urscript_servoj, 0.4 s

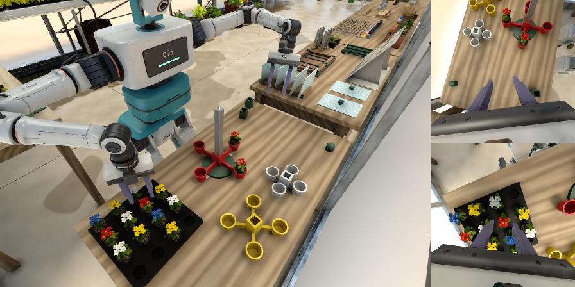R joints 114 80 -124 125 -93 78 -106, 345 -351 127, 0 0 -100, 50 87 0, 53. L joints 124 76 -120 103 -67 77 -46, 442 343 240, 11 -32 -94, -94 -34 0, 58. Torso joints 323. Base. Camera 787 -501 749, -46 56 -69, 77 64 0
servoj([1.9840, 1.3880, -2.1707, 2.1788, -1.6195, 1.3694, -1.8471]) # right
rq_move(148) # right
servoj([2.1672, 1.3188, -2.0935, 1.7977, -1.1697, 1.3516, -0.8029]) # left
rq_move(140) # left
set_torso([0.323])
set_base([0.000, 0.000, 0.0000])

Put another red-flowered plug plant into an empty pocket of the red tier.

servoj([1.9715, 1.3849, -2.1748, 2.1744, -1.6296, 1.3583, -1.8461]) # right
set_base([0.000, 0.000, -0.0001])
